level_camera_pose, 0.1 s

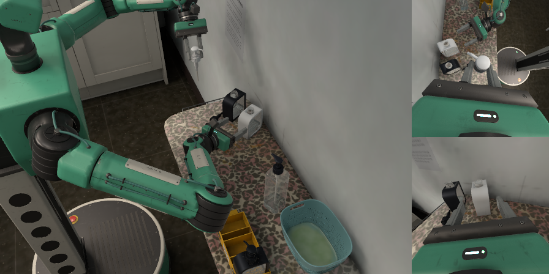R 41 1052 1059, 66 20 72, 73 0 -68, 76. L -89 852 1221, 12 76 -64, -98 -1 -20, 31. Base. Camera 1882, -4 72 69, 100 6 0
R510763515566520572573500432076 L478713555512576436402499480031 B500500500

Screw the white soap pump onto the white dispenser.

L478713555512576436402499480022
